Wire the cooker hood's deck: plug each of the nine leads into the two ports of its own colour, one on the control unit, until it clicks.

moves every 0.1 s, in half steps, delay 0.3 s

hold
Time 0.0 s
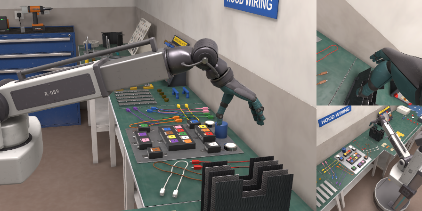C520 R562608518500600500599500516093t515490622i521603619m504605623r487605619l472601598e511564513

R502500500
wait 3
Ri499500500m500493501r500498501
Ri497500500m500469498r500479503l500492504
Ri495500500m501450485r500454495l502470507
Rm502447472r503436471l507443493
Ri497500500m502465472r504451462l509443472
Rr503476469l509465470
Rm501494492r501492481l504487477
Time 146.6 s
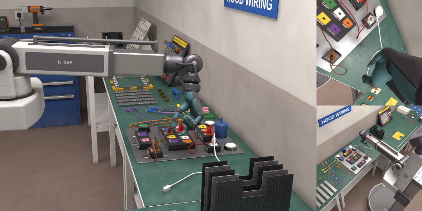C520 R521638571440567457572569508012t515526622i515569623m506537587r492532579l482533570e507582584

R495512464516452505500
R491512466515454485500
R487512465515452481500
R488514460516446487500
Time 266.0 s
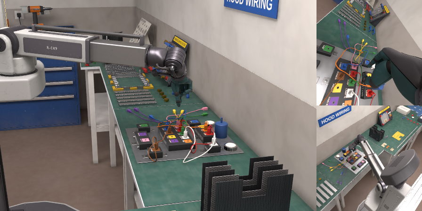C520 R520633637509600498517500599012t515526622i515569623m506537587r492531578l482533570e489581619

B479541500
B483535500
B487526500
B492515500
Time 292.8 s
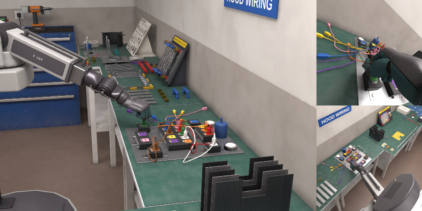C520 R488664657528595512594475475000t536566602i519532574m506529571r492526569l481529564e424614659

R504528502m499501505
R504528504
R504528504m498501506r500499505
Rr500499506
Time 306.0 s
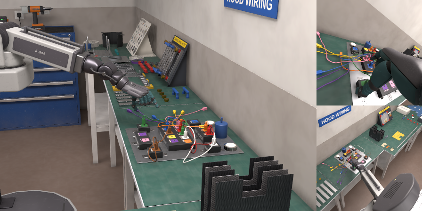C520 R488648657529595510590476463063t516491622i515602619m506535586r492529576l481532570e423601663

R500480500r499501501
R500502500
hold
hold
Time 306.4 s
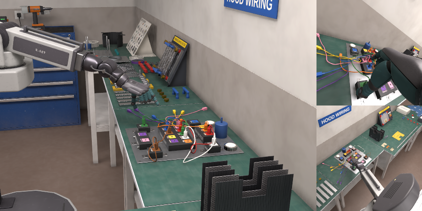C520 R488644657529595510590476462065t515490622i515603619m506536587r492530577l481532570e423597663

hold
Rt505503502i501503499m500500501
Rt531521502i503512495m499507514r500503505l501501502
Rt555550491i507526485m497547536r497522530l498507514
Rt553576471i509531477m497586526r491571537l487535531
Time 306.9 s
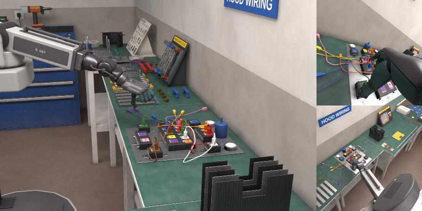C520 R488644657529595510590476463065t515490622i515603619m506536587r491531578l481532570e423598663

Rt519586455i508521483m499595498r492596514l478571520
Rt486568461m501563481r495584485l481575496
Ri502504495l488549483
Rt485513494i501498502m501506495l496519486
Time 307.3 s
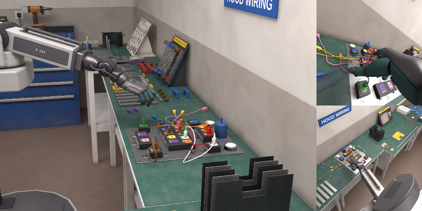C520 R488644657529595510590476462051t578550606i523633601m503600624r485575617l475552596e423598663

Rt499495506i499465520m500482512r500498501l499503497
Rt498484516i495416512m500430517r503455523l502482512
Rt488474522i493405480m501398486r506407508l512443515
Rt476473518i494433459m502413457r508400470l520422489
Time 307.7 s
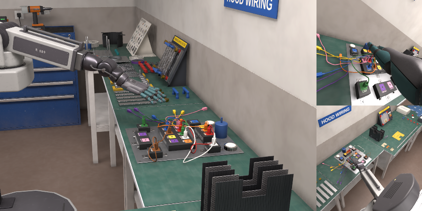C520 R488644657529595510590476463024t559602575i527638595m504643604r482639596l459615586e423598663

Ri497474466m501455453r508434450l518436468
Rt488487506i499495489l513470469
Rt497496500i500498494m500497491l506493485
Rt499497501r500500496l503498493
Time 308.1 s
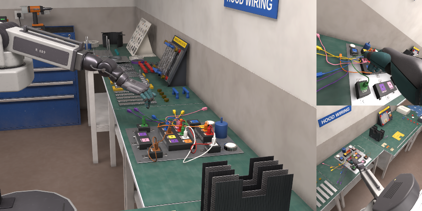C520 R488644657529595510590476462000t542574599i519534583m505535590r490537595l471545593e423598663

R502516498t499498500l501500496
R500542498i500500499r500500499l501500496
R500564498t500499500l501500497
R502572500t499500500
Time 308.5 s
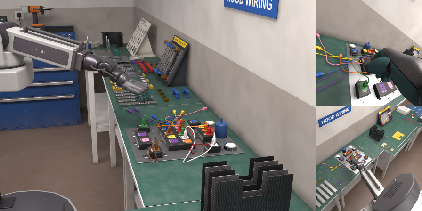C520 R488645657529595510590476463000t536567602i519531574m505529574r492526569l481529568e423599663

R502568500
R502550500t498500499
R502534500
R502524500
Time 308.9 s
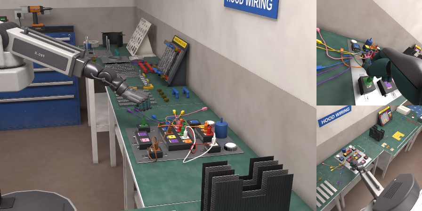C520 R488658657529595511590476463000t536565602i519531574m505529574r492526568l481529565e424610663

R502520500
R504520500t499500501
R506524502r500500502l501500500
R508526504
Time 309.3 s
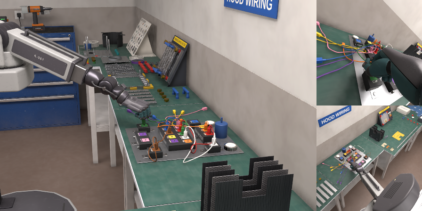C520 R488664657530595510590476463000t536566600i518531574m506528573r492526567l481529564e424614663

R508528504m499501504r499500504
R506532504m499501505
R506532504
Rr500501506
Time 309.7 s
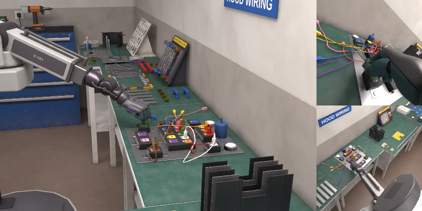C520 R488665656530595509590476463000t536566601i518531574m506528570r492526564l481529564e425615663

Rm498501507r500501506
Rm499501506r500500506
Rm499501507
hold
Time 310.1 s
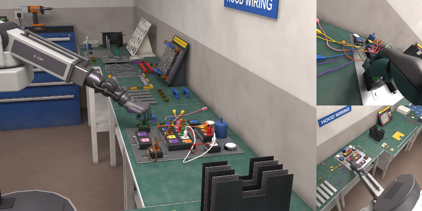C520 R489667657529595509590476463000t536566601i518532574m506529571r491527567l480529565e426616663

Rr501499503
R500512502m500500506
R498500500r500499501
R498484500m500499506r500499500
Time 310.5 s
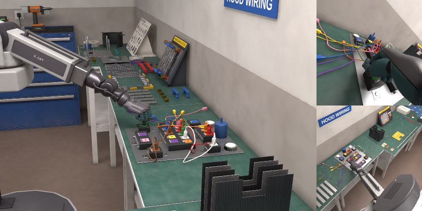C520 R489667657529595509590476463000t536566601i518532574m505530573r491527570l481529564e426616663

R498468500
R500450500r500499499
R500440500m500499497r500500497
R502440500m500500495r500500498
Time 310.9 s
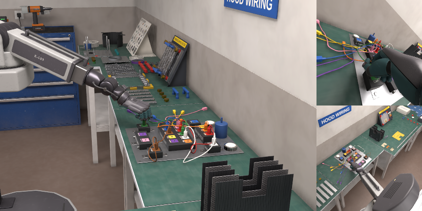C520 R488664657529595510590477463000t536566601i518532574m505530580r492526572l482529564e425615663

R502444500m501500495
R502460500r500500498
Rt499499500
R502498500m500500499
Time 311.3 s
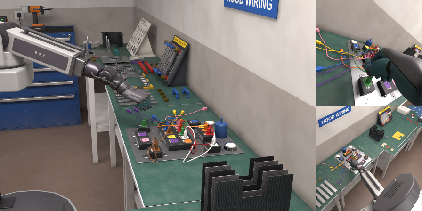C520 R488652657529595510590477463000t536566601i518532574m505529576r492526571l482529564e424605663

hold
Ri500501500
hold
Rt499499500
Rt499498501i501500505
Rt500485511i502507525m500501502r500501499
Rt496462519i502531544m501501503r500501501l500500502
Rt486445519i500559541m501503507r500502503l501501502
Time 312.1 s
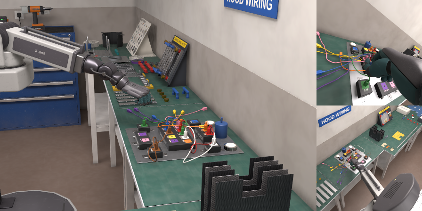C520 R488648657529595510590476463000t536565601i518532575m506529574r492526570l481529564e424601663

Rt485442509i496561519m500506510r499504507l501503505
Rt488458502i496542500l501503505
Rt490478498i496519495m500504505
Rt494492499r500501502
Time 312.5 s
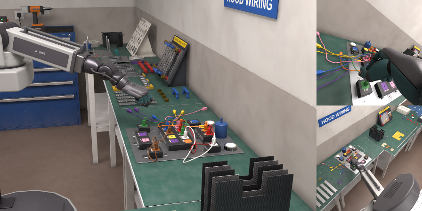C520 R488648657529595510590476463017t528521622i520574623m506531579r492527572l482529565e424601663

Rt496498500i499502499r500501501l501501501
R498494506502496500500t498506500i500496501m500500501
R495482518506488502500t499510500i500492502
R487482537512476504500t500512500i500491503
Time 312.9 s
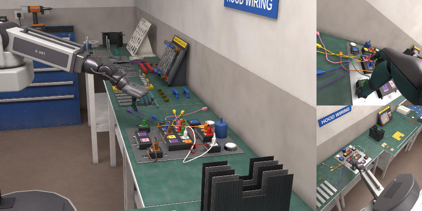C520 R488648657529595510590476463065t516490621i515603619m506536586r491531577l482532570e424601663

R482494557520462503500t500512500
R479506571526452505500t500511500i500495501
R477514581528448507500t500510500i500494501
R475518585526448511500t500508500i500492501
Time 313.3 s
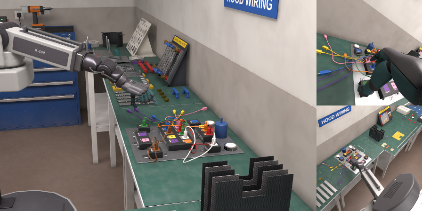C520 R486645663526595520594480473050t515501622i515595621m506536587r491531578l482532570e422598661

R473522587527448513500t500506500i500493501
R475526589525448515500t500504500i500492501
R477530589523448517500t500504500i500491500
R481532583521450519500t500504500i500489500
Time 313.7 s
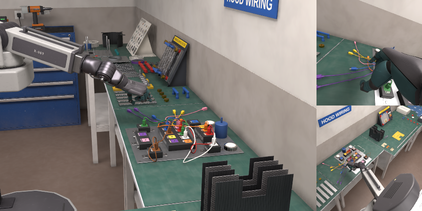C520 R480648681508590544599488506034t515513622i515587622m506536587r491531578l482532570e426602660

R485534575519454519500t500505500i500489500
R490536560515464517500t500506500i500495500
R496536546509474514500t500506500i499497500
R501532530504486508500t500505500i499498500
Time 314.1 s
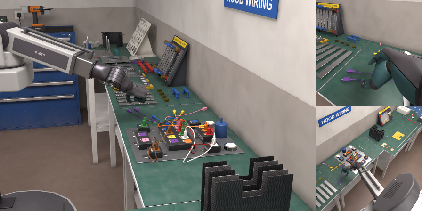C520 R474654700480581555592496540023t515518622i515575623m506536587r491531578l482532570e438609663

R505528518502494504500t501504499i501489499m500500499r500500499
R502522510t500499500i500499500m500501500r499500500
Rt500499500i500499500m500501500r499500500
R502502500t500501500i500504500m500500501r500500501
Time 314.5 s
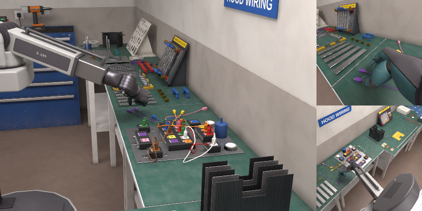C520 R472660708465576555584500554014t515525622i515570623m506536587r491531578l482532570e445616667

Rt500502500i500502500m500499500r501500500
hold
Rr500500499
hold
